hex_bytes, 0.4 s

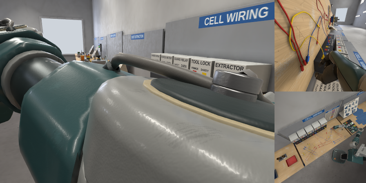R 311 252 458, 70 61 38, -47 -1 88, 11, tips 15 29 124, 15 65 126, 6 44 73, -9 40 66, -21 39 58. Base. Camera 339, 0 25 97, 100 -1 0

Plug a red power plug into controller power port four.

8AA78B8807F98017F4E5C8008008008008008008017FF8128008008007FA810818800800803
